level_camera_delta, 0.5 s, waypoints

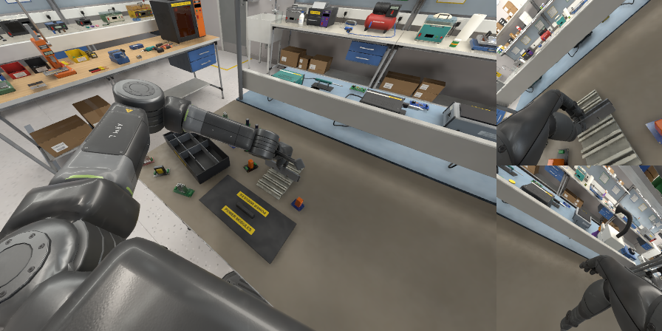R 535 249 107, 0 100 0, 79 0 62, 96, tips 15 -12 123, 21 106 124, 4 106 125, -13 107 122, -28 104 102. L 123 490 408, 4 100 5, -63 6 -77, 0, tips 15 -41 124, 23 -54 126, 6 -54 125, -10 -40 58, -21 -40 53. Base. Head 23 49. Camera 1423, -1 76 65, 100 1 0

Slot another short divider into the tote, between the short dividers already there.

R499499500 L397470549500461503501t502483493i498510496m499507496r499499498l500499499 B500500500 E500500
